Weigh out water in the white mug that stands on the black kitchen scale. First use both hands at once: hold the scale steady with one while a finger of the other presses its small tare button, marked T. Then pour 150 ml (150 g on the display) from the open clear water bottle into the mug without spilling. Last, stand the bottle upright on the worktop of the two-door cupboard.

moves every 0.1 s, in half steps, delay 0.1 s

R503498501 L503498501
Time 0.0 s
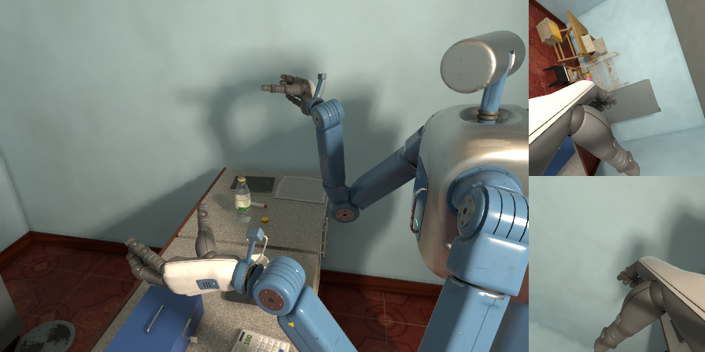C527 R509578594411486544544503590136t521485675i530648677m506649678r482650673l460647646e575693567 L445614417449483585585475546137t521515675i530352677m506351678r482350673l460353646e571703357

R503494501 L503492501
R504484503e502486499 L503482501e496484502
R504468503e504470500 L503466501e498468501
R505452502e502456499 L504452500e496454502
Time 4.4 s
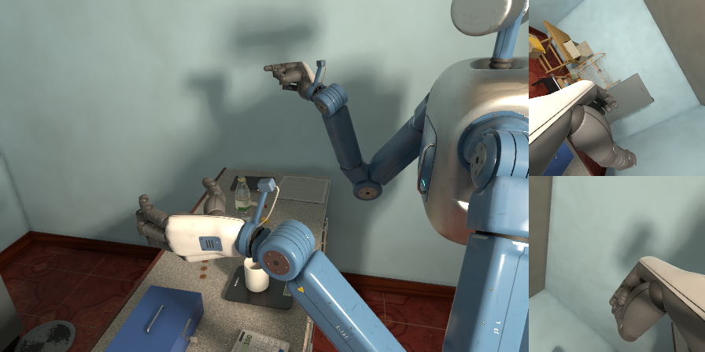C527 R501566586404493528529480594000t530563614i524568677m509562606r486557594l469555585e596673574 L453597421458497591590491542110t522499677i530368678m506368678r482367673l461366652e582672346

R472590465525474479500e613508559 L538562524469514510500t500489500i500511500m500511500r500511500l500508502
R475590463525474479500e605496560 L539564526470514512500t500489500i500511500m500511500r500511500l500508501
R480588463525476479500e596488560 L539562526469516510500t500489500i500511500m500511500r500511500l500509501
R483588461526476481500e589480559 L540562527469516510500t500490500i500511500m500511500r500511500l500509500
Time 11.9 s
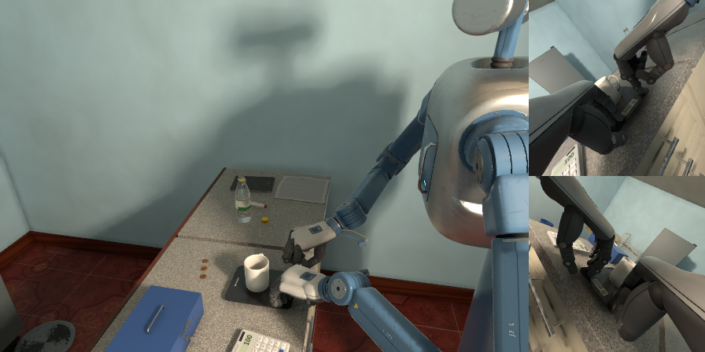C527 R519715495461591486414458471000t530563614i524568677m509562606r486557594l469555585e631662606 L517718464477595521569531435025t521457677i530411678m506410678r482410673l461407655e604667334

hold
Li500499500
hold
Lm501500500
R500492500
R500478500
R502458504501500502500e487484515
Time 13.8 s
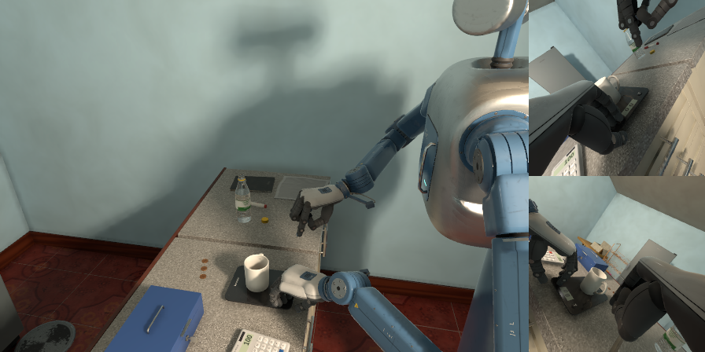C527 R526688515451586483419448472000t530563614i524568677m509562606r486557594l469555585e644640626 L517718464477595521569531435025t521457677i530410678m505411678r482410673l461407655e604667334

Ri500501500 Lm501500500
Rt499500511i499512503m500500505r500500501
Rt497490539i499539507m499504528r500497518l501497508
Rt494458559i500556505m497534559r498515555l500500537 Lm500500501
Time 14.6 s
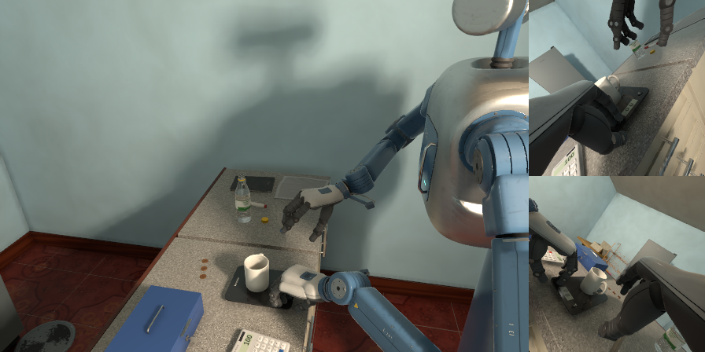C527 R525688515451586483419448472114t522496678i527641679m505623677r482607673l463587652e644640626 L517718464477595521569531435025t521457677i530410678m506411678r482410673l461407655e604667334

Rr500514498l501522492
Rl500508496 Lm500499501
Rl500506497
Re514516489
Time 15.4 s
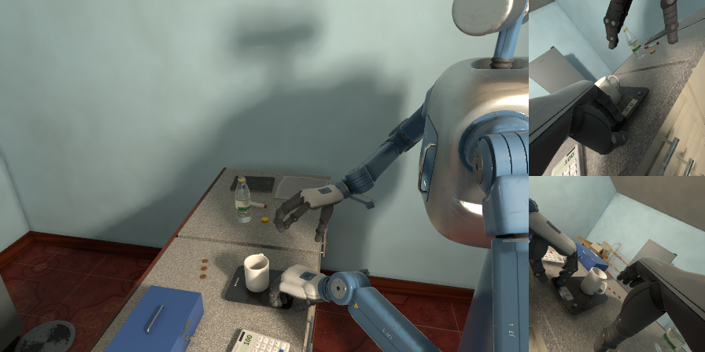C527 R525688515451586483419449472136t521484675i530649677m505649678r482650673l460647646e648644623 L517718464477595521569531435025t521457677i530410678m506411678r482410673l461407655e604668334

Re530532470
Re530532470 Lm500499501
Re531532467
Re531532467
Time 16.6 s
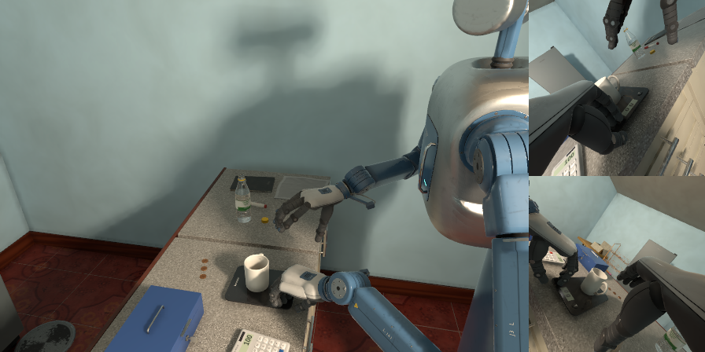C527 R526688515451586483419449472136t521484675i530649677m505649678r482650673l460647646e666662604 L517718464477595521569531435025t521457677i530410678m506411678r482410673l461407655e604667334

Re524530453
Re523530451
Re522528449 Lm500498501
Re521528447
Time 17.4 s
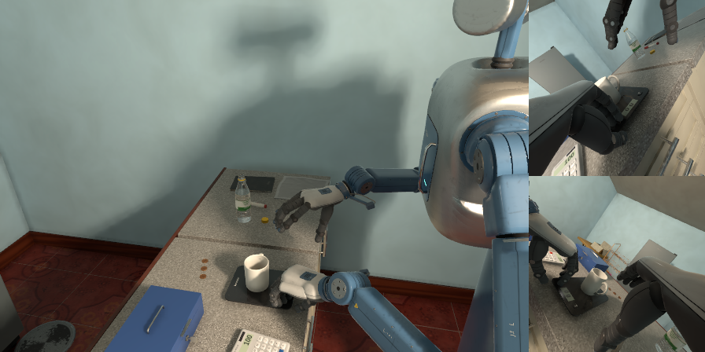C527 R525688515451586484419448472136t521484675i530649677m505649678r482650673l460647646e675672585 L517718464477595521569531435025t521457677i530410678m506411678r482410673l461407655e604667334

R502498499e515524439 Lm500498501
R502498499500500500500e515522439
R502498499e513522436
Re512522434
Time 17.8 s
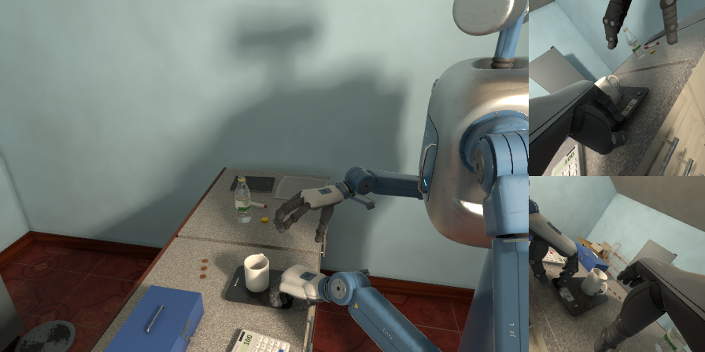C527 R526688515451586483419449472136t521484675i530649677m505649678r482650673l460647646e679677573 L517718464477595521569531435025t521457677i530410678m506410678r482410673l461407655e604667334

Re510520433
Re509518431
Re507518428
Re504518427
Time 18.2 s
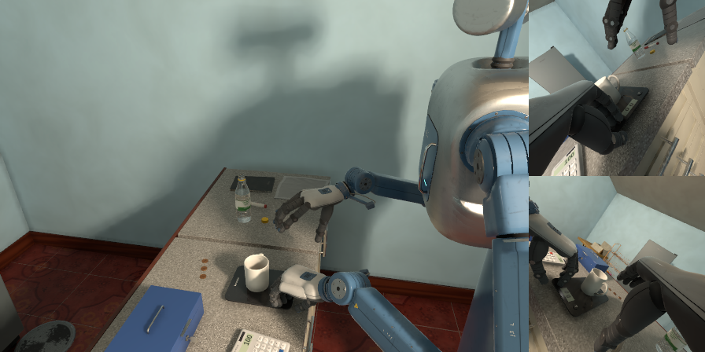C527 R526688515451586483419449472136t521484675i530649677m505649678r482650673l460647646e681681560 L517718464477595521569531435025t521457677i530410678m506410678r482410673l461407655e604667334

R502498499e502516426
R502498499e500514422
Re497512421
Re495510420
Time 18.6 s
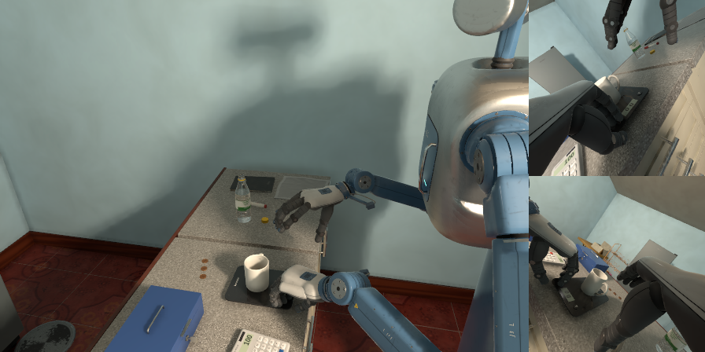C527 R526688515451586483419449472136t521484675i530649677m505649678r482650673l460647646e682684546 L517718464477595521569531435025t521457677i530410678m506410678r482410673l461407655e604668334

Ri500497501e492508419 Ll500499500
R499498507494504501500t500503501i500493501m500496500r500496500l500497501 L502492499t500504500i500496500m500494500r500496500l500496500
R494500521487510504500t500507501i500490501m500493500r500493500l500495503e507498501 L501476497t500508500i500493500m500490500r500493500l500493500
R491502536480514505500t500510501i500489500m500490500r500490500l500493504e514492542 L498456492500502500500t500510500i500490500m500488500r500490500l500490500
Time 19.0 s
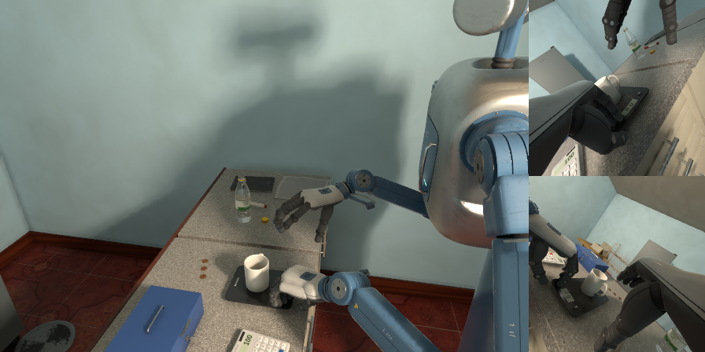C527 R525687515451585483419448474136t521485675i530645678m505648678r482649673l460646646e682685531 L517717464477595521570531435027t521457677i530410678m506409678r482409673l461406655e604667334

R488502548475516508500t500510501i500490500m500489500r500490500e516490543 L497446486500504500500t500511500i500489500m500490500r500489500l500489500
R485502552471518509500t500510500i500490500m500489500r500489500l501494503e515490522 L497444475501506502500t500511500i500489500m500491500r500489500l500489500
R483504553469520510500t500510500i500490500m500489500r500489500l500494503e512494503 L494450465501510502500t500511500i500489500m500491500r500489500l500489500
R482504551468520511500t500510500i500489500m500489500r500489500l500492503e509498496 L492456457501512502500t500511500i500489500m500491500r500489500l500490500
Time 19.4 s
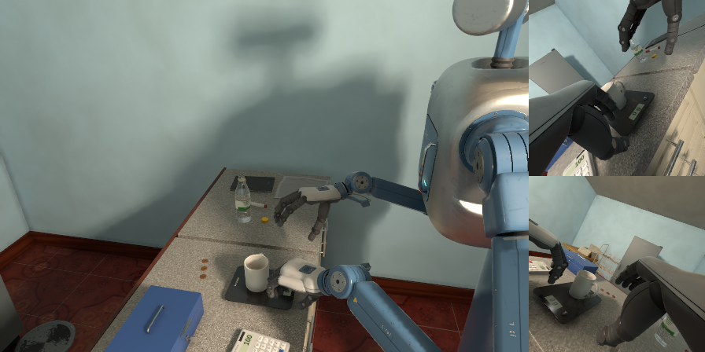C527 R522688523445579474419441491114t521498677i530631678m505635678r483636673l460639650e685683538 L516708461477595522568532434053t521470677i530396678m506395678r482395673l461393655e600662328

R485506552468520511500t500510500i500495500m500489500r500490500l500491503e506500495 L489460454503514501500t500511500i500489500m500490500r500489500l501492500
R483506553469522510500t500504500i500496500m500495500r500496500l500493503e503500492 L490464452503514501500t500512500i500489500m500490500r500489500l500489500
R483504553469522509500t500503500m500496500r500496500l500494502e501500493 L488462452503516501500t500512500i500489500m500489500r500489500l500489499
R483504553469520509500t500503500e497500493 L491464453501516502500t500512500i500489500m500489500r500489500l500489498
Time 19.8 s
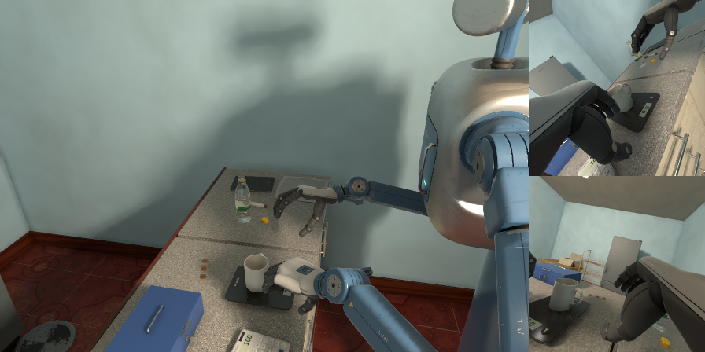C527 R518688533436568465424437516091t521509677i530622678m506622678r483624673l461628654e687683538 L514700452478594525561533428080t521484677i530382678m506383678r482381673l461379656e592647315

R485508552469520510500e495504494 L491468458500514500500t500510500i500490500m500490500r500490500l500492497
R485506552469522510500t500505500i500496500m500498500 L494478470502508499500
R485506552468522511500t500500499i500499500m500499500 L497488486502504499500
R482504551468520511500t500502500i500499500 Ll500500501
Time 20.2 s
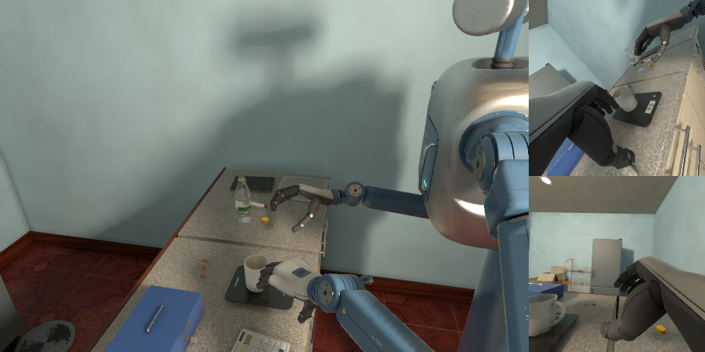C527 R514689543426555461432438540086t521512677i530620678m506620678r483622673l461624656e686683538 L512694444480594528554534423106t521497677i530370678m506370678r482369673l461368653e585629305

R482508551469520509500t500499500i500502500m500501500 Ll501502501
R482506551469520509500 Ll500500501
R483504548469522510500 Ll500499500
R484506550469522510500
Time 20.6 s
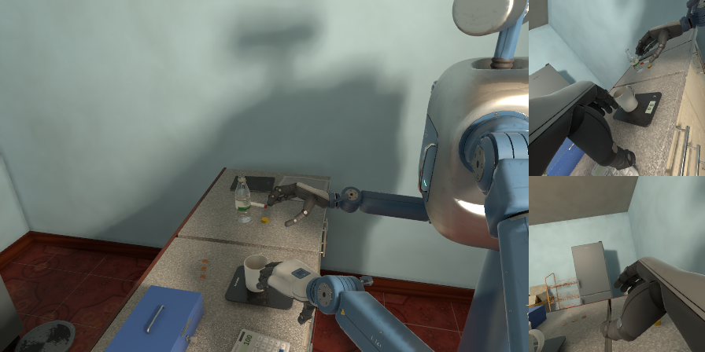C527 R509689553418541460443446562085t521513677i530620678m506620678r483622673l461624656e684684540 L512694443480594528554535423108t521498677i530369678m506369678r482368673l461369654e585628304

R482508551469520509500
R481508552469520509500e476506514
R480508554469520510500e473506518
R480510559469522510500e469508510
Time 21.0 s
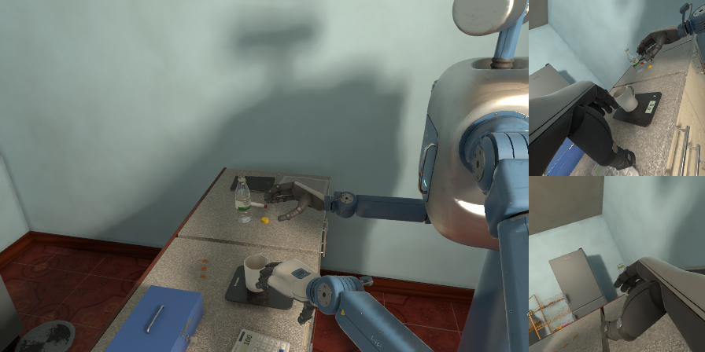C527 R505690564410526465456459580086t521513677i530620678m506621678r483622673l461624656e681685545 L512694443480594528554535423108t521498677i530369678m506369678r482368673l461366652e585628304

R480510559469520509500e463514487
R477510562469520509500e455518466
R476512565469520509500e449520458
R472512567470520508500
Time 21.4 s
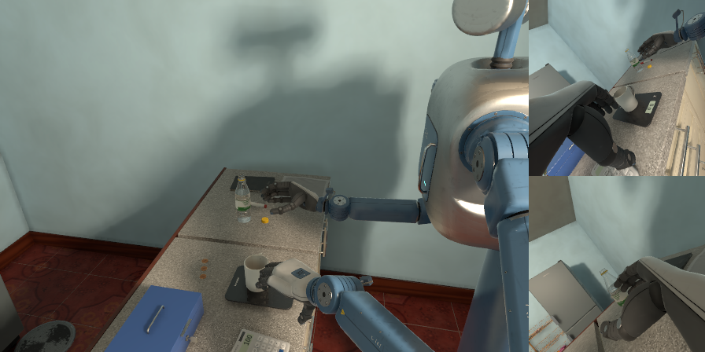C527 R500691576405513473470476593086t521513677i530620678m506621678r483622673l461624656e674686546 L512694443480594528554534423108t521498677i530369678m506369678r482368673l461366652e585628304

R473514569470520508500e444516476
R475514563475518508500e454508511
R479512557480516505500e466502539
R486508540488510503500e477500536
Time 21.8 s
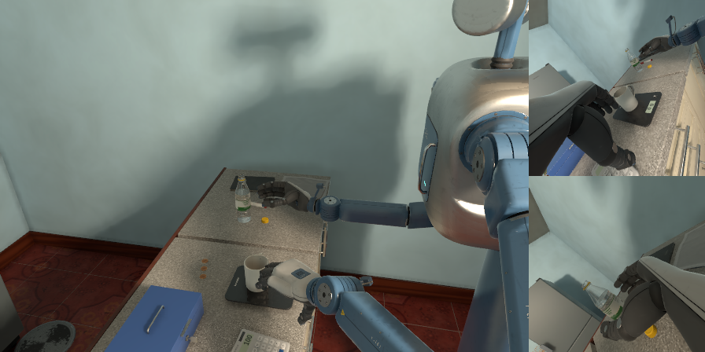C527 R494693590401502483483495598086t521513677i530620678m506621678r483622673l461624656e664689543 L512694443480594528554535423108t521498677i530369678m506369678r482368673l461366652e585628304

R496504520e489498519
Re495500504
R504498498499502498500
R502498499
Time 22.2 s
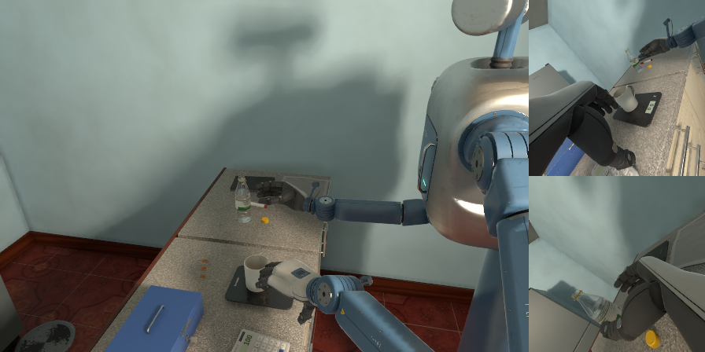C527 R492695595401500487487500599086t521513677i530620678m506621678r483622673l461624656e662689548 L512694444480594528554534423108t521498677i530369678m506369678r482368673l461366652e585628304

R503498501500500500500
R501498502
hold
hold
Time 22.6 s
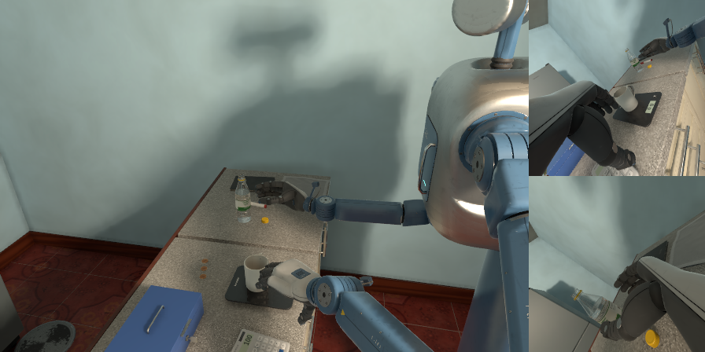C527 R492695595401500488488500599086t521513677i530620678m506621678r483622673l461624656e662689547 L512694443480594528554534423108t521498677i530369678m506369678r482368673l461366652e585628304

hold
L505498502
hold
hold
hold
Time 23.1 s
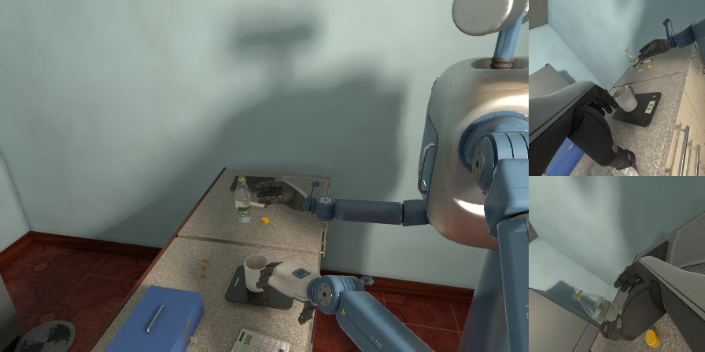C527 R491695595401500488488500599086t521513677i530620678m506621678r483622673l461624656e662689547 L512694444480594528554534423108t521498677i530369678m506369678r482368673l461366652e585628304

R477500498t500502500i500498500m500498500r500498500l500499500e479496535
R453502494t500505500i500495500m500495500r500496500l500496500e456496546
R435502494r500495500
R438506490t500504500i500495500m500495500r500495500l500497499
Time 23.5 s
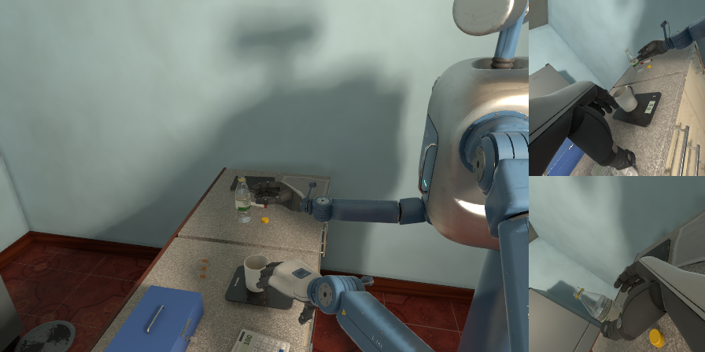C527 R487695594401500488488500599082t522515677i530618678m506619678r483620673l461622656e658689552 L512694443480594528554535423108t521498677i530369678m506369678r482368673l461366652e586628304

R447502492t500503500i500498500m500499500r500496500l500496499
R463500493t500513499i500493499m500497499
R483500497t500501500i500499500m500498500l500499500
Rt500505500i500496500m500497500
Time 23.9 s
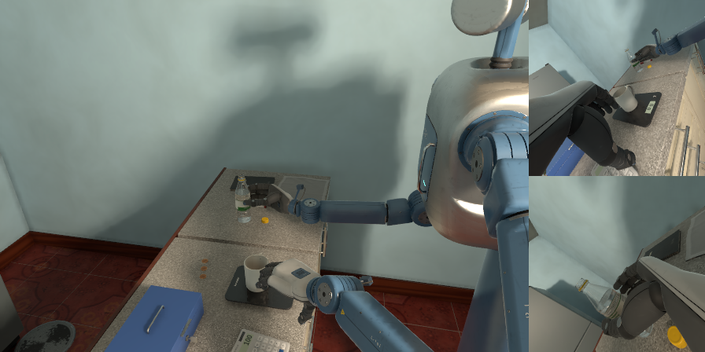C527 R475696593401500488488500599071t522521677i530613678m506615678r483615673l461617655e647689552 L512694444480594528554534423108t521498677i530369678m506369678r482368673l461366652e585628304

Rt500495500i500503500m500500501
Rt500497500i500502500l500499500
Rm500501500
hold
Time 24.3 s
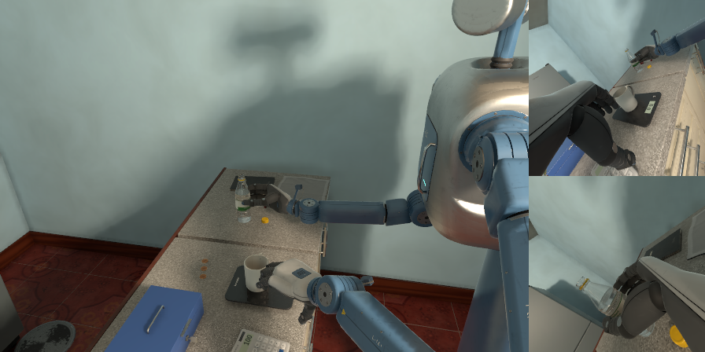C527 R475696593401500488488500599070t522522676i530612678m506613678r483614673l461617655e646690552 L512694444480594528554534423108t521498677i530369678m506369678r482368673l461366652e586628304

Rt500502500i500498500m500497499r500498500l500498500
Rt500505500i500495500m500495500r500495500l500494500
R503498501m500495500r500495500
Rt500504500i500495500m500495500r499495500l500494500
Rt500504500i500495500m500495500r499494500l500494500
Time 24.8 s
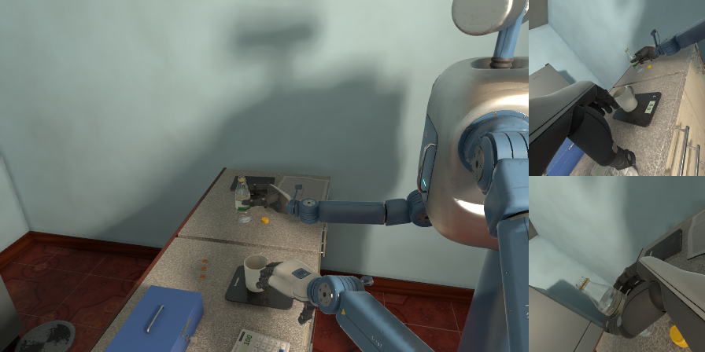C527 R475696593401500488488500599063t522524677i530609678m506609678r483610673l461611655e646690552 L512694443480594528554534423108t521498677i530369678m506369678r482368673l461366652e586628304

Rm500501500r500494500l500494500
Rt500499500i500501500m500499500r500495499l500497500
Rt500509498i500497499m500498499r500498499
Rt501519497i500491499m500494499r500497499
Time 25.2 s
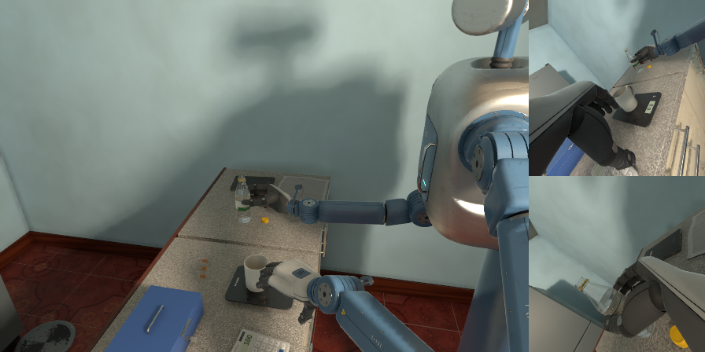C527 R475696593401500488488500599060t522525677i530606678m506608678r482605673l460605655e646690552 L512694444480594528554534423108t521498677i530369678m506369678r482368673l461366652e586628304

Rt501525495i500488498m500493498r501497499 L503498501
Rr501496499
Rt501524495i499486497m500492498l501498500
Ri499486498
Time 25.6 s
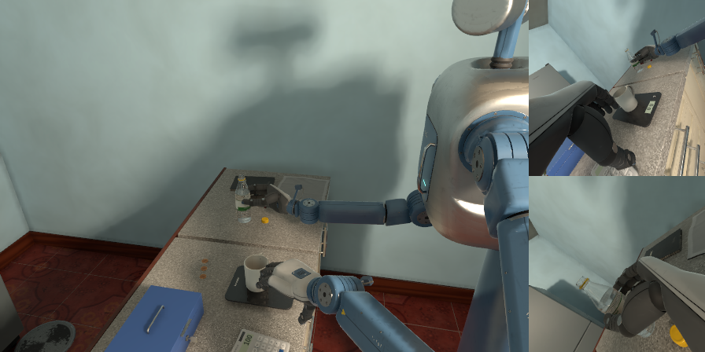C527 R475696592401500488488500599054t522530676i530605678m506605677r482605672l460605655e646690552 L512694444480594528554534423108t521498677i530369678m506369678r482368673l461366652e586628304

Rl500498500
Rr500497500
hold
hold
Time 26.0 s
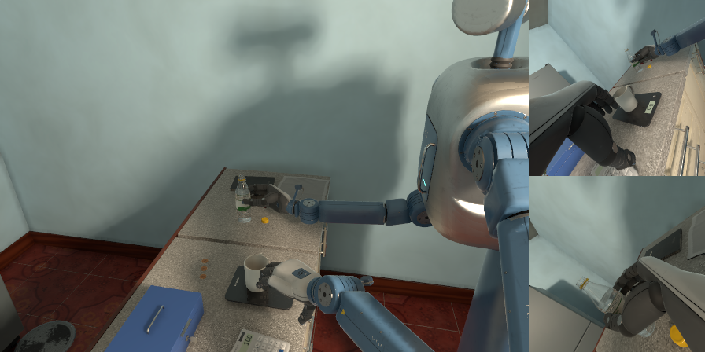C527 R475696592401500488488500599051t522531676i530603678m505603677r483603672l461603655e646690552 L512694444480594528554534423108t521498677i530369678m506369678r482368673l461366652e586628304

Rr500496499
hold
hold
R504486503
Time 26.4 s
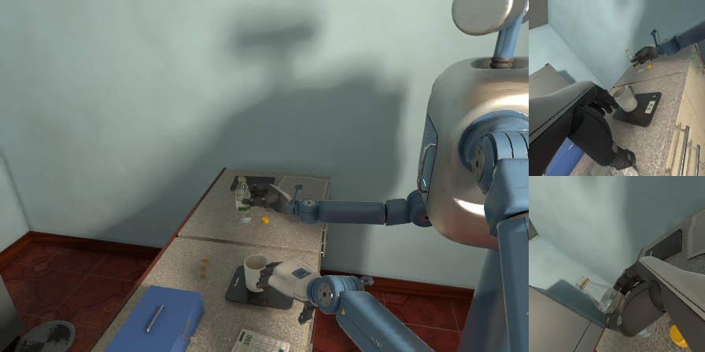C527 R475696592401500488488500599051t522530676i529603678m505603677r482602672l461603655e646690552 L512694444480594528554534423108t521498677i530369678m506369678r482368673l461366652e586628304

R503472501
R503456496
R503446488
R504442480
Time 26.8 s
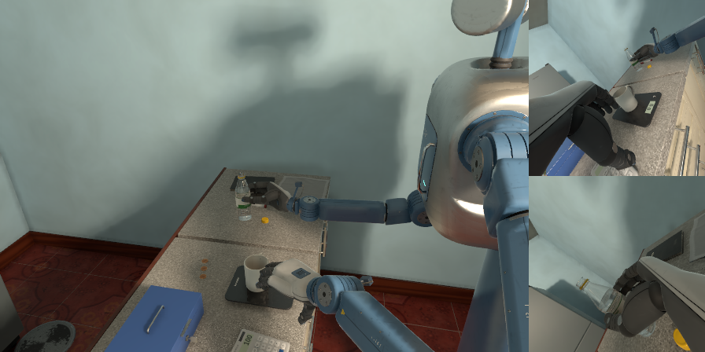C527 R475692592401500488488500599051t521531676i529603678m505603677r482602672l460603655e647689552 L512694444480594528554534423108t521498677i530369678m506369678r482368673l461366652e586628304

R504444476
R503464483
R501484493
hold
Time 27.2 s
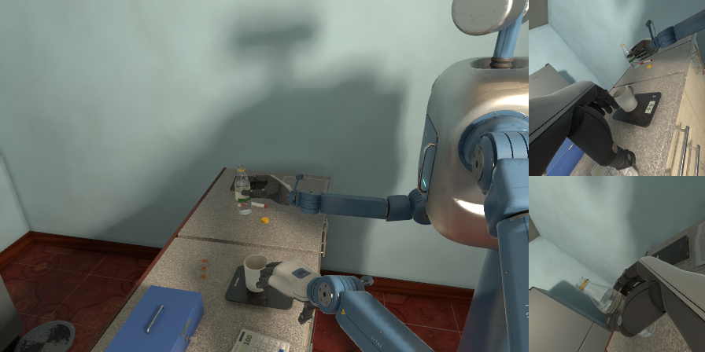C527 R475682588401501488488500599051t521531676i529602678m505603677r482602672l461603655e649689555 L512694444480594528554534423108t521498677i530369678m506369678r482368673l461366652e586628304

hold
hold
hold
hold
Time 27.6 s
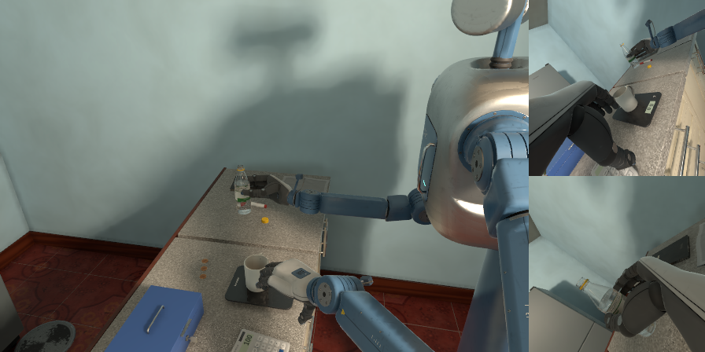C527 R475682588401500488488500599051t521531676i529602678m505603677r482602672l461603655e648689555 L512694444480594528554534423108t521498677i530369678m506369678r482368673l461366652e586628304

R504494500
hold
hold
hold
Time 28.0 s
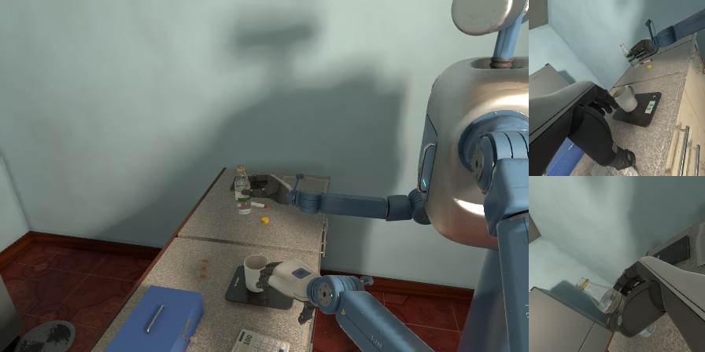C527 R475682588401500488488500599051t521531676i529602678m505603677r482602672l461603655e649689555 L512694444480594528554534423108t521498677i530369678m506369678r482368673l461366652e586628304

R504494476507494501500
R507492450515488499500
R510492424521482498500
R512492414526480499500
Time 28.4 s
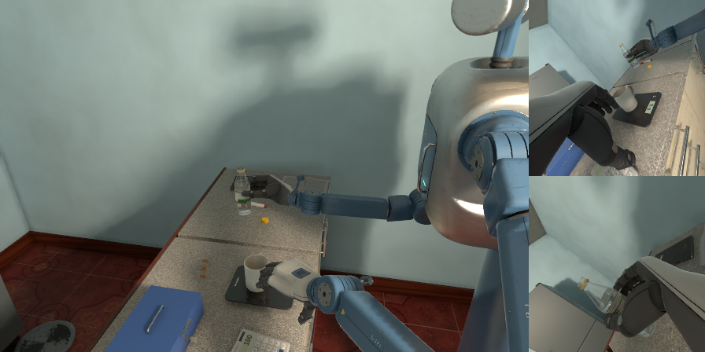C527 R476682583401501484484495599051t521531676i529602678m505603677r482602672l461603655e650689555 L512694444480594528554534423108t521498677i530369678m506369678r482368673l461366652e586628304

R511492408529476499500
R510492411529476499500
R510496415528476498500
R511500417530476497500
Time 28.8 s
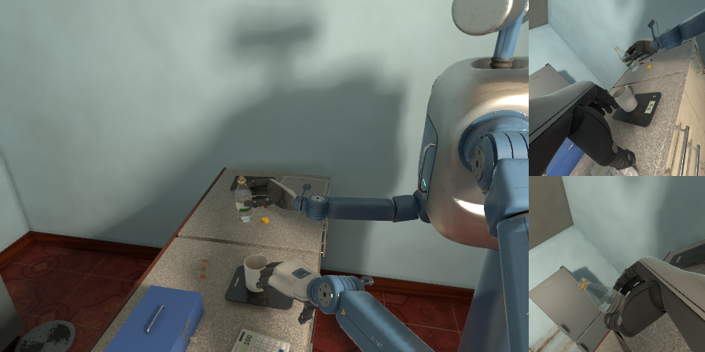C527 R477681565405507471470477593051t521531676i529602678m505603677r482602672l461603655e654688556 L512694444480594528554534423108t521498677i530369678m506369678r482368673l461366652e586628304

R511500421530476499500
R510500424530474499500
R509502427529474499500
R507502432529476499500
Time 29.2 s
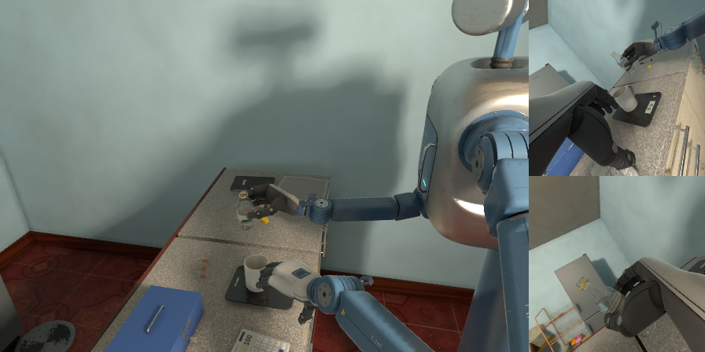C527 R479682547411517458455460580051t521530676i529602678m505603677r482602672l461603655e656686561 L512694444480594528554534423108t521498677i530369678m506369678r482368673l461366652e585628304

R508506434529476499500
R506504435530476499500e484488541
R507506437530476497500e482490536
R508506438530476497500e482494522
